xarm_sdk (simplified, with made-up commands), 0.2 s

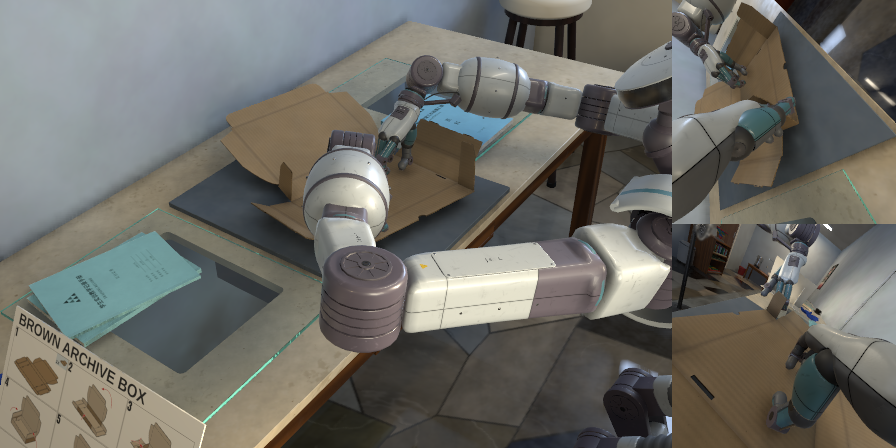R 813 -110 49, 0 27 -96, 0 96 27, 29, tips 27 22 134, 25 89 136, 9 55 93. L 721 220 98, 30 34 -89, -18 94 30, 0, tips 84 -118 98, 33 -101 130, 6 -106 138. Base. Camera -129 1264 1102, 51 -63 -59, -79 -61 -4
right.set_servo_cartesian([812.7, -110.4, 48.9, 164.2, 0.2, 179.7])
right.set_gripper_position(208)
right.move_thumb(26.9, 22.1, 134.3)
right.move_index(25.1, 88.6, 135.5)
right.move_middle(8.7, 54.8, 93.5)
left.set_servo_cartesian([721.3, 220.2, 97.7, 161.5, 20.4, -175.6])
left.set_gripper_position(0)
left.move_thumb(83.5, -117.6, 98.5)
left.move_index(33.1, -101.0, 130.2)
left.move_middle(6.4, -105.9, 137.6)
base.move(0.0, 0.0, 0.0)

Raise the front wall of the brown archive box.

right.set_servo_cartesian([813.1, -110.3, 47.6, 164.0, 0.2, 179.7])
right.set_gripper_position(173)
right.move_thumb(24.2, 27.1, 133.2)
right.move_index(25.0, 88.9, 134.9)
right.move_middle(8.7, 54.7, 94.3)
left.set_servo_cartesian([734.4, 212.2, 88.7, 161.5, 20.7, -175.6])
left.move_index(33.1, -100.0, 130.1)
left.move_middle(6.4, -105.4, 137.1)
base.move(-0.3, 0.1, 0.0)
